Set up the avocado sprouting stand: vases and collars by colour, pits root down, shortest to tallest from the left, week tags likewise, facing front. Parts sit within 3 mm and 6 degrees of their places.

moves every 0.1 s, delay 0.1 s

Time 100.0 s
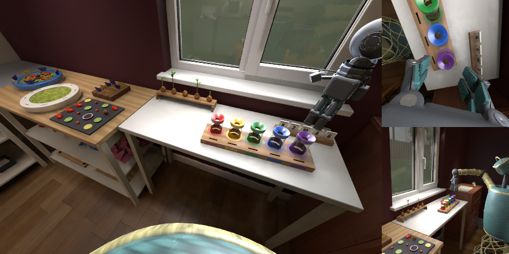C542 R608576345500600499580501560073e670523243

hold
hold
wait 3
R499499500
R499497500
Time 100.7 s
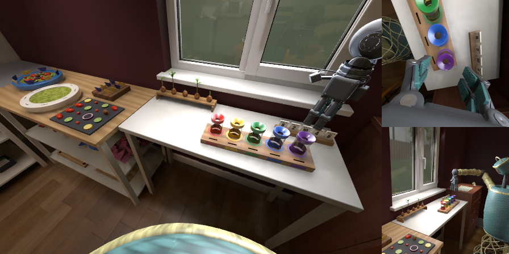C542 R608576345500600499580501560073e670523243

R499493500e500494500
R499490500e500490500
R499487500e500486500
R499484500e500484500
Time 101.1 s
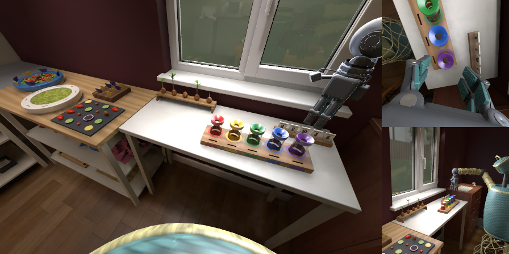C542 R607576345500600499580501560073e670523243

R500480500e500481500
R500478500e500480500
R499475500e499478500
R499476500e499478500
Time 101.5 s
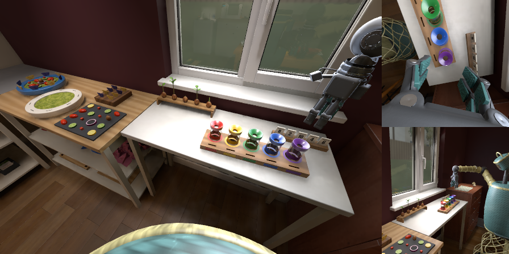C542 R608575345500600499580501560073e670523243

R499479500e500480500
R500481500e500481500
R500481500e500481500
R499481500e500481500
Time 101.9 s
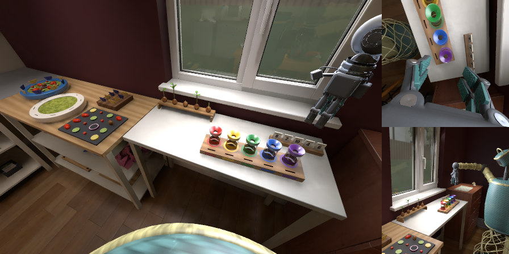C542 R608574345500600499580501560073e670523243

R499481500e500481500
R499481500e500481500
R500481500e500481500
R500481500e501481500
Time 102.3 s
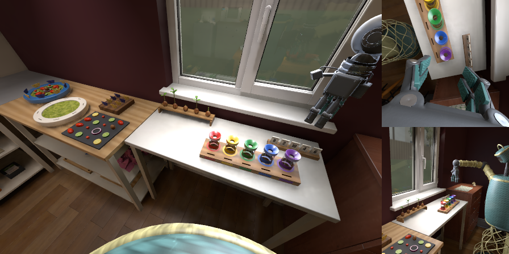C542 R607574345500600499580501560073e670523243

R499480500e500480500
R499480500e500480500
R499480500e500480500
R499480500e500480500
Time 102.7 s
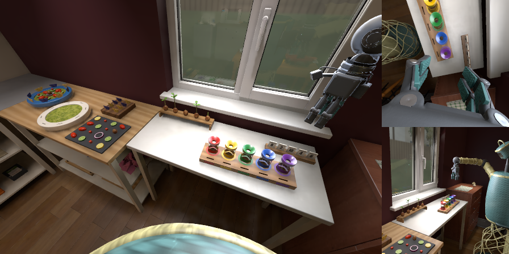C542 R608574345500600499580501560073e670523243

R499480500e500481500
R499480500e500481500
R500480500e500481500
R500480500e500481500
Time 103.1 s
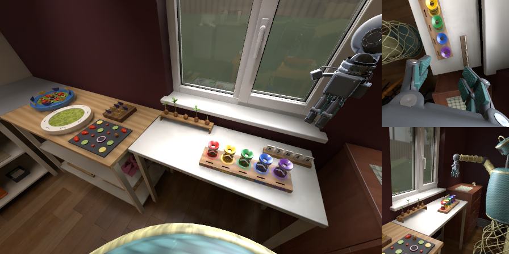C542 R607574345500600499580501560073e670522243

R499481500e500481500
R499481500e500481500
R499482500e500481500
R499482500e501481500
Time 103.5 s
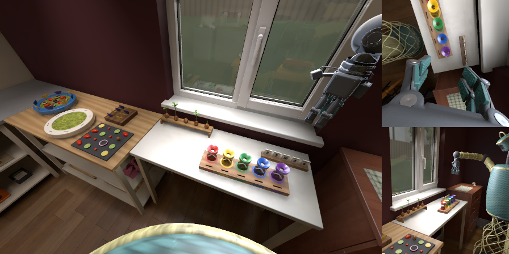C542 R607574345500600499580501560073e670523243

R499478500e500479500
R500478500e500479499
R499481500e500481500
R499481500e500481500
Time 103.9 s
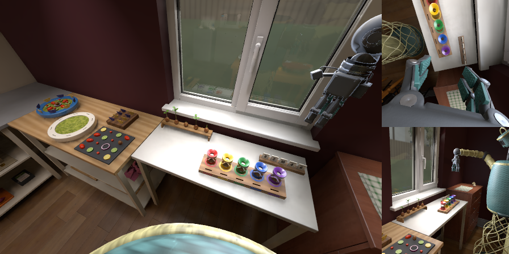C542 R608574345500600499580501560073e670523243

R499481500e500481500
R499480500e500481500
R499481500e500481500
R500481500e500481500
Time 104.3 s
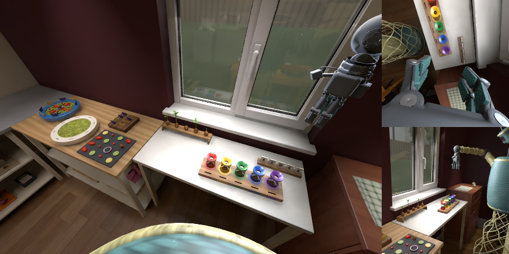C542 R607574345500600499580501560073e670523243

R500480500e500481499
R499481500e500482500
R499482500e500482500
R499482500e500482500
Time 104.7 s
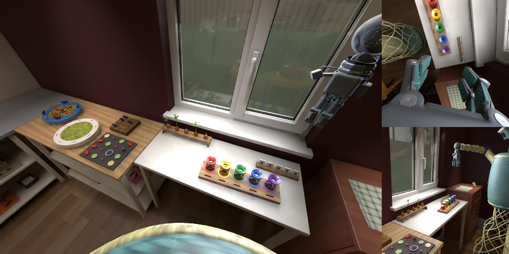C542 R607574345500600499580501560073e670522243

R499482500e501482500
R499482500e501481500
R499483500e501481500
R499486500e501483500
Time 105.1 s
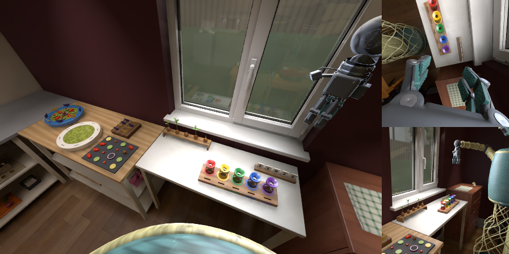C542 R607575345500600499580501560073e670522243

R499490500e501488500
R499493500e500492499
R500496500e500497499
hold
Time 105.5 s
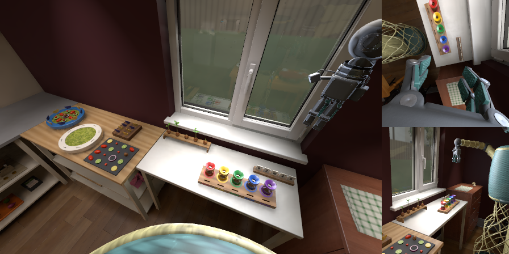C542 R607576345500600499580501560073e670523243

hold
hold
B499500503
B495500516
B489500534
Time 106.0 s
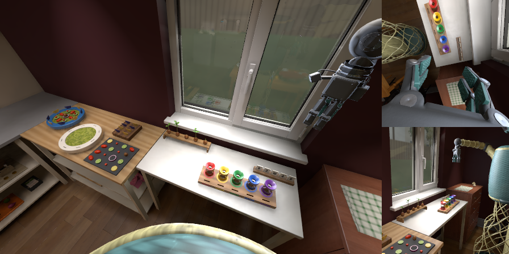C542 R608576345500600499580501560073e670523243

R496499501 B485499549
B483499556
B483499553
B486499543
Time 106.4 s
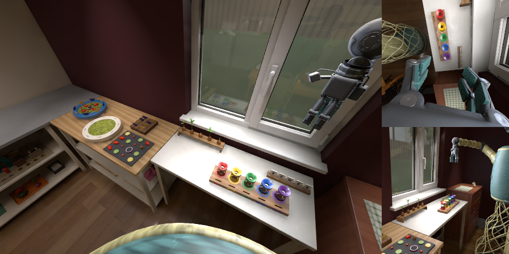C542 R607576346500600499580501560073e670522244

B491500526
R502500499
R502500499
hold
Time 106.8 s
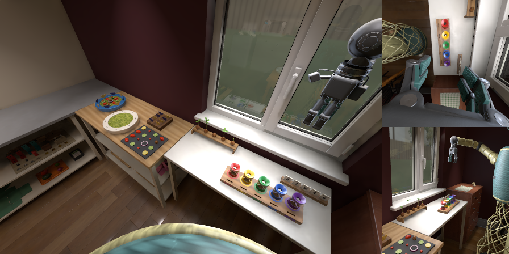C542 R607576346500600499580500560073e670522244

hold
hold
R496502502499497499500
R494506506497494497500
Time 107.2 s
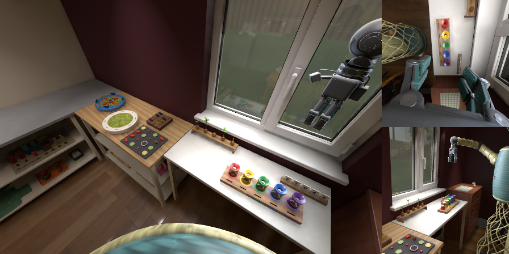C542 R607576345500600499580501561073e670522244

R487514514495490495500
R480522521493487494500
R475529526493485493500
R473532528494485492500e474492555
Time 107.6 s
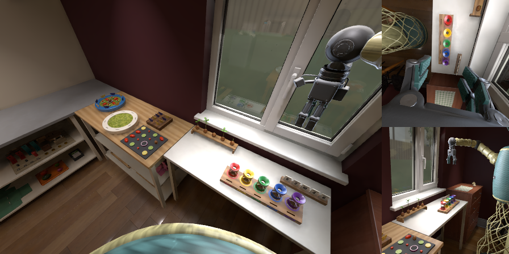C542 R602582351507599492571501571073e664518255

R472534528494485492500
R472535529495485492500
R472536530496484491500e464499555
R472535530496484491482e463504554
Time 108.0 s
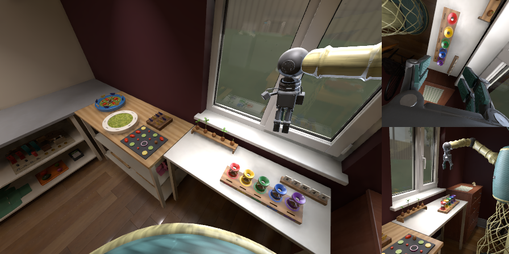C542 R591597363521597486553501585073e651514280

R471535530496484491500e461506552
R472535531497485490500e458507550
R473535531498485490500e458510547
R472535530499484490500e457512544
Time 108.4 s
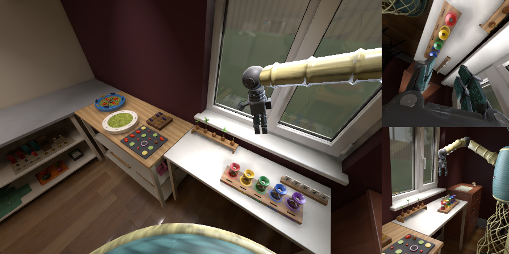C542 R579613377538592486531501595055e634517303

R472534530500484490500e455513541
R472534531500484490500e454515538
R473534531500484490500e454517536
R473534530501484490500e454518533
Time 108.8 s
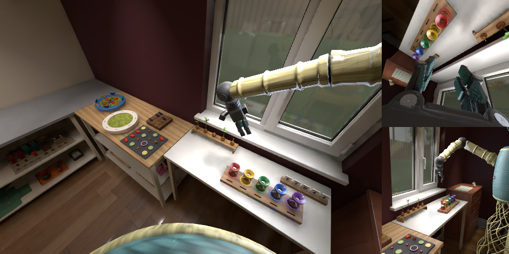C542 R567628390553584495509501600055e615523322

R472534530502484490500e453519530
R472534530502484490500e453522527
R472534531503483490500e454524524
R472534532504483490500e455524521
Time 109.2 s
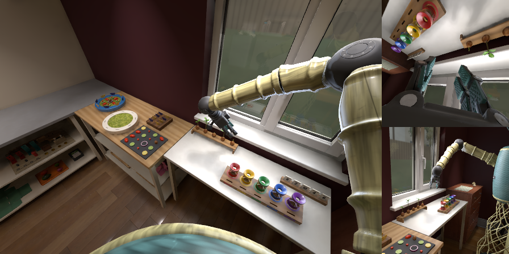C542 R555643403565575509485501599055e594532336

R472533532504484490500e454525519
R472533531505484490500e455528517
R471534531506484491500e458530514
R472534531506483491500e458531512
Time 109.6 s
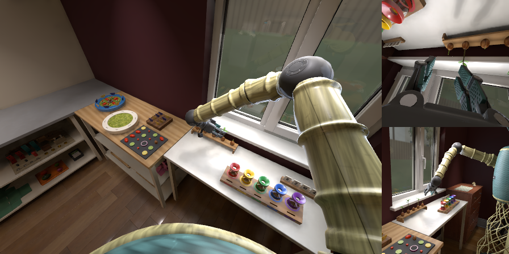C542 R543658417572564528462501593055e574544345

R473534532506483491500e461532509
R473533532506484492500
R475532531507484492500
R477530531508483492500e472535503
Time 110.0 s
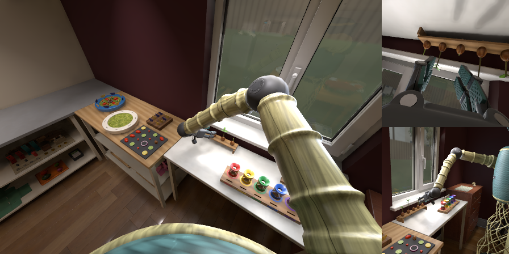C542 R529675433569550552440501580055e551562350

R480529530508483493500e488543503
R486526530508484494500e493541502
R494521528509484494500
R499515525508485495500
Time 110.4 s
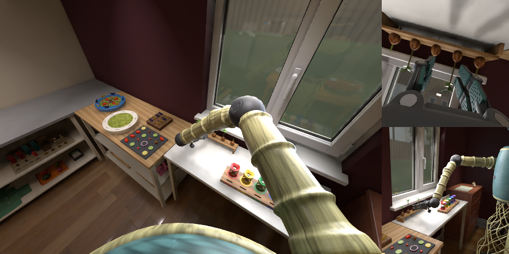C542 R521688446560536572423501564055e545579350

R506510522505491497500e501515499
R511507518e506515500
R509503511
hold
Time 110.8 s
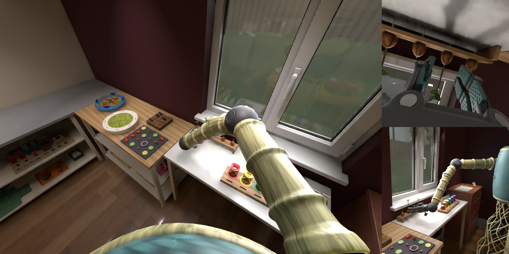C542 R523692454553529580417501555055e546585350

R501499500
hold
hold
hold
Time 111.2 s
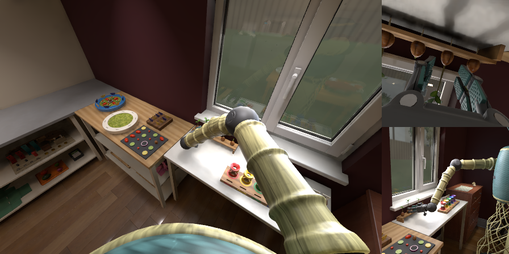C542 R524692455553529580416500555055e546585350

R501499500
R501499500
R501500500
hold
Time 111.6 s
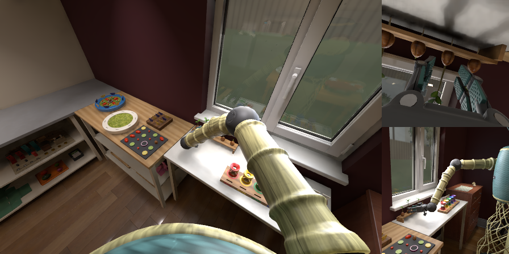C542 R524692455553529580416500555055e546585350

hold
hold
R503501505
R507503510
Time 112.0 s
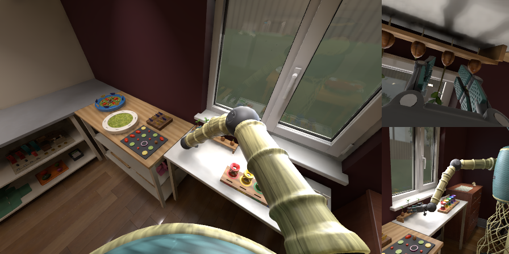C542 R525692455553529580416500555055e546585350

R509504513
R509504513
R506502509
R503501504
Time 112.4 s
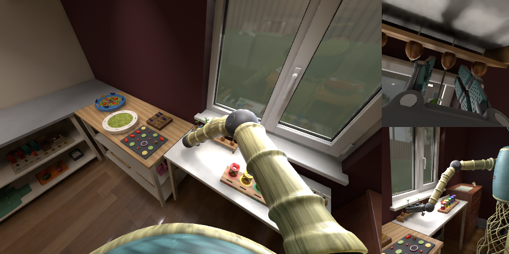C542 R528694460553529580417500555055e546588350

hold
R500500500
R500500500500499500473
hold
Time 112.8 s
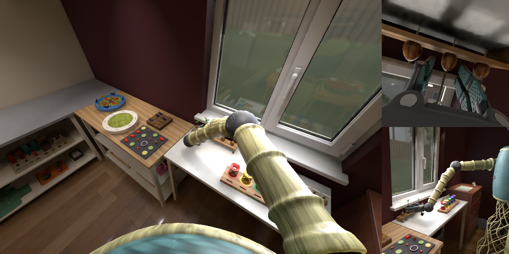C542 R529695461553529580416500555055e547589350

R500500500
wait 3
R500500500500500500496
hold
R499500500
hold
hold
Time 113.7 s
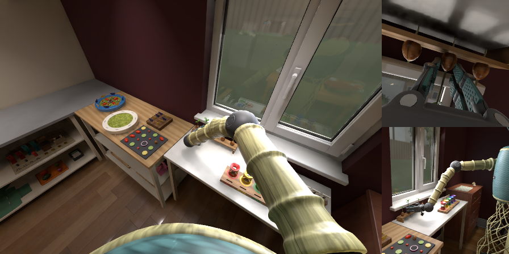C542 R529695461552529580416501554031e546589350

R498490499e505492501
R497481497
R498473497
R499471494
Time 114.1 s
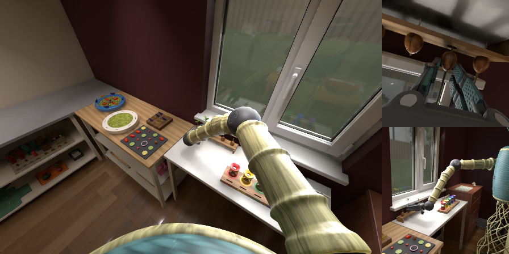C542 R528689460552529580416500554031e548585350

R505471486
R511474477e518465500
R519476467e524464499
R525479460e526460496
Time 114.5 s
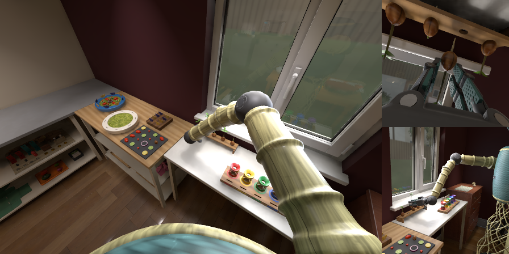C542 R531677453552529581416500554031e552570350

R528481457500501500500e525463495
R528484456e523467494
R529487456e523470493
R531489456e524473492
